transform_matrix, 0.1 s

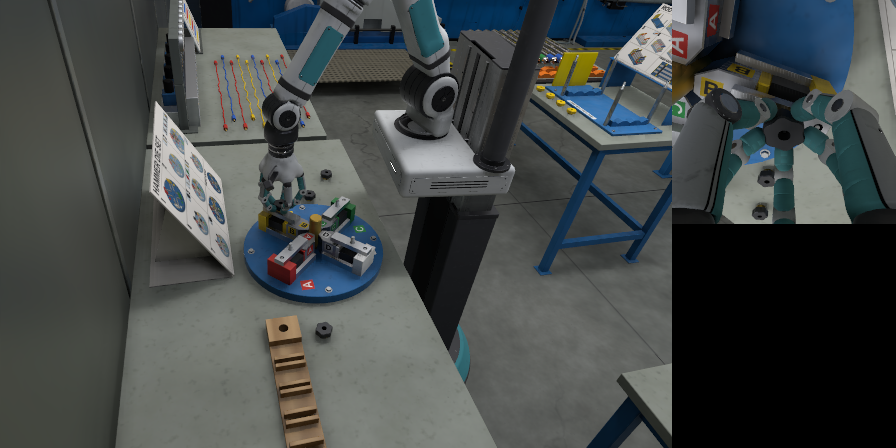R 442 121 110, 0 0 -100, 27 -96 0, 32, tips 0 -24 147, 22 -7 146, 14 19 146, -14 20 147, -23 -7 146. Base. Camera 520 1104 835, -18 -76 -62, -98 16 8
matrix: 0.964 0.266 -0.002 0.442 0.266 -0.964 0.000 0.121 -0.002 0.000 -1.000 0.110; gripper: 0.032; thumb: 0.000 -0.024 0.147; index: 0.022 -0.007 0.146; middle: 0.014 0.019 0.146; ring: -0.014 0.020 0.147; little: -0.023 -0.007 0.146
base: 0.000 0.000 0.000

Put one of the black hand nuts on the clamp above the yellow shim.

matrix: 0.985 -0.175 -0.003 0.442 -0.175 -0.985 0.000 0.122 -0.002 0.001 -1.000 0.109; gripper: 0.017; thumb: 0.000 -0.010 0.140; index: 0.007 -0.001 0.137; middle: 0.001 0.005 0.137; ring: -0.003 0.005 0.137; little: -0.006 -0.002 0.137
